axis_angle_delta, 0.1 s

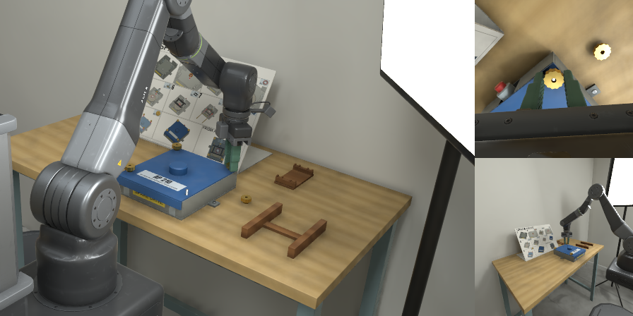R 600 13 71, -1 0 -100, -58 -82 1, 26. Base. Camera -607 -710 716, 79 46 -41, 54 -84 9

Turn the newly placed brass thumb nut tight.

position: 0.1 0.0 0.0; rotation: -0.01 -0.02 -1.00 21.2; gripper: 0.0
base: 0.0 0.0 0.0
